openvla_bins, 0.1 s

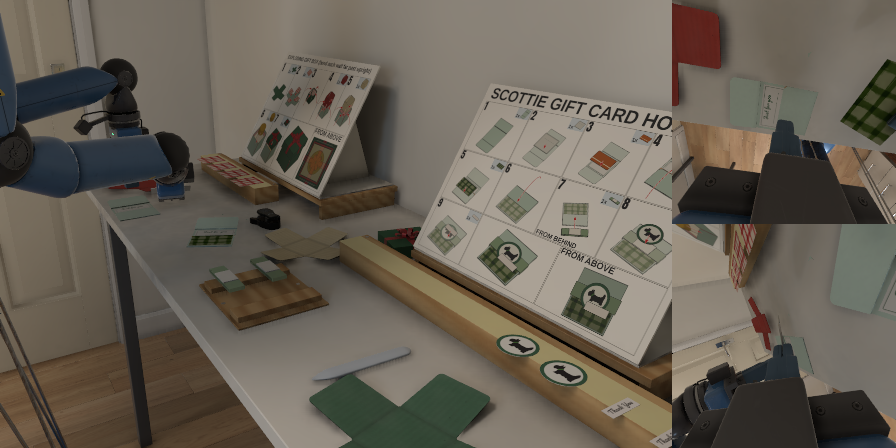R -341 -77 1276, -23 19 95, 14 98 -16, 0. L -446 -93 1353, 0 94 35, 51 30 -81, 0. Base. Camera 452, -1 -94 -35

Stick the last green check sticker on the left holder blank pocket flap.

110 132 139 128 116 123 0 128 128 128 128 128 128 1 128 128 128
